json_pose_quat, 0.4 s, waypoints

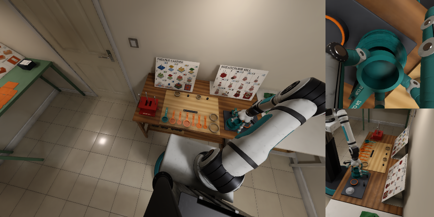R 524 -291 98, 0 0 -100, 25 97 0, 58, tips 0 -37 146, 97 -31 142, 22 30 147, -22 30 146, -94 -31 142. Base. Camera 4 205 964, 45 15 -88, 31 -95 0
{"arm": {"position": [0.524, -0.291, 0.098], "rotation": [0.000, 0.125, 0.992, 0.000], "gripper": 0.058, "thumb": [0.000, -0.037, 0.146], "index": [0.097, -0.031, 0.142], "middle": [0.022, 0.030, 0.147], "ring": [-0.022, 0.030, 0.146], "little": [-0.094, -0.031, 0.142]}, "base": [0.000, 0.000, 0.000]}

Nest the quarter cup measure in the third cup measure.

{"arm": {"position": [0.524, -0.292, 0.090], "rotation": [0.000, 0.120, 0.993, 0.000], "gripper": 0.043, "thumb": [0.000, -0.031, 0.144], "index": [0.103, -0.033, 0.138], "middle": [0.018, 0.025, 0.145], "ring": [-0.019, 0.026, 0.145], "little": [-0.094, -0.031, 0.143]}}
